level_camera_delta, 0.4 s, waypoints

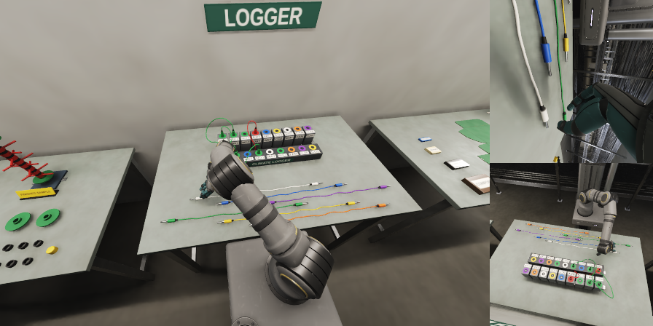R -186 635 362, -69 71 -11, 16 0 -99, 14, tips 13 21 105, 13 58 105, 6 36 62. Base. Camera 1545, 0 77 64, 100 0 0

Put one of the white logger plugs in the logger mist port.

R487551499500505500501t500500499i500500500m500500499 B500500500
